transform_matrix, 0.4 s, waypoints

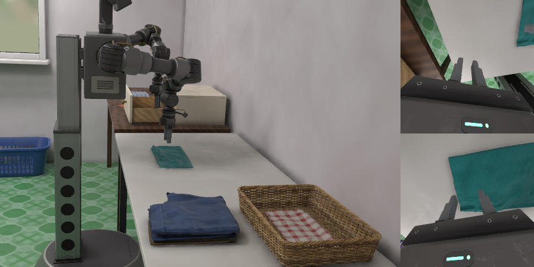R 369 79 52, -1 0 -100, 9 -100 0, 49. L 346 316 179, 0 0 -100, -43 -90 0, 21. Base. Camera -23 -2166 666, 24 94 -24, 97 -23 6
right matrix: 0.996 0.092 -0.005 0.369 0.092 -0.996 -0.001 0.079 -0.006 0.001 -1.000 0.052; gripper: 0.049
left matrix: 0.904 -0.428 0.000 0.346 -0.428 -0.904 -0.002 0.316 0.001 0.002 -1.000 0.179; gripper: 0.021
base: 0.000 0.000 0.000

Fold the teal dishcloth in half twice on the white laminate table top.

right matrix: 1.000 -0.006 0.003 0.371 -0.006 -1.000 -0.004 0.098 0.003 0.004 -1.000 0.042
left matrix: 0.938 -0.346 -0.001 0.346 -0.346 -0.938 -0.004 0.323 0.001 0.004 -1.000 0.181
